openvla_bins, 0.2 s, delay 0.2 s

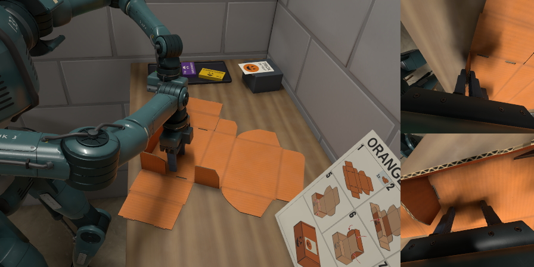R -64 71 900, 1 76 65, 28 -62 73, 59. L -104 -59 983, -9 87 48, 96 20 -18, 8. Base. Camera 660, 4 -76 -65

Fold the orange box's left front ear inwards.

128 128 128 128 128 128 138 134 113 117 129 131 129 57 128 128 128
